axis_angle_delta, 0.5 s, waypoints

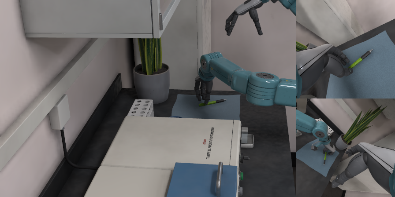R 515 -126 284, 0 0 -100, 100 0 0, 96, tips 15 -12 123, 21 106 124, 4 106 125. L 663 -57 31, 0 0 -100, -50 87 0, 22, tips 15 -28 125, 21 -65 126, 4 -66 126. Camera 489 1709 872, 20 -88 -42, -98 -19 -6

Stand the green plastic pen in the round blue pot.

right position: 0.0 0.0 0.0
left position: 0.0 0.0 -2.1; rotation: -0.21 0.97 -0.06 0.5; gripper: 2.3; thumb: 0.0 0.0 0.0; index: 0.0 0.0 0.0; middle: 0.0 0.0 0.0
